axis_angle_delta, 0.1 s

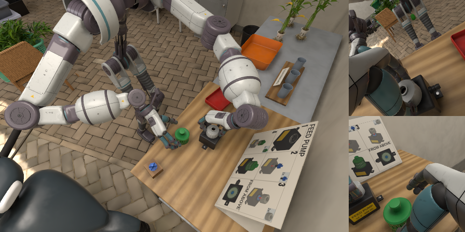R 564 -288 916, 52 43 -74, 64 -77 0, 108, tips 21 -6 153, 30 122 155, 6 122 154. L 710 -186 947, 0 0 -100, 100 4 0, 50, tips 20 -23 153, 31 -93 155, 6 -93 154. Base. Camera 820 -619 1674, -35 44 -82, 81 58 -3

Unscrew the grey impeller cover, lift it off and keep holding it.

right position: -1.3 -1.0 1.9; rotation: -0.38 0.69 0.61 0.1; gripper: 10.8; thumb: 0.0 0.0 0.0; index: 0.0 0.0 0.0; middle: 0.0 0.0 0.0
left position: 0.0 0.0 0.0; rotation: -0.01 0.01 1.00 24.7; gripper: 3.5; thumb: 0.4 -3.5 -0.9; index: -0.2 2.4 -0.6; middle: 0.0 1.4 -0.3
base: 0.0 0.0 0.0
